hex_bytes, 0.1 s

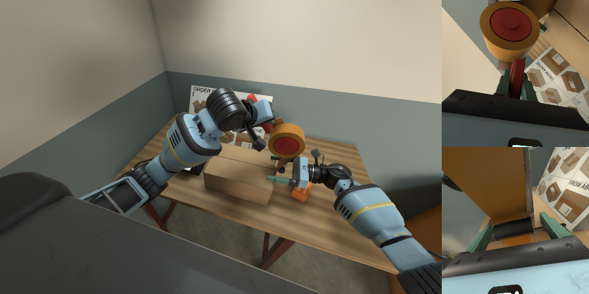R 199 482 390, -93 16 34, 34 0 94, 98. L 142 290 417, 63 54 56, -75 61 25, 22. Base. Camera 611, 0 69 72, 100 0 0

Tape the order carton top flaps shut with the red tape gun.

7F37FB8008008008001BF800800800800800800E36800800800
